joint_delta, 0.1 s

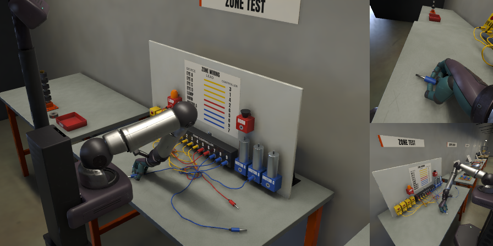R joints 16 76 39 105 22 16 -84, 356 264 -3, -44 16 -88, 33 94 0, 7, tips 18 29 107, 18 59 108, 6 44 74, -10 40 66, -21 40 60. Torso joints 801. Base. Camera -448 -1127 1077, 56 70 -45, 77 -64 -2

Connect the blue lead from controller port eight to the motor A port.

R500500500500500500500496t500504498i500498498m500500499r500500498l500500499
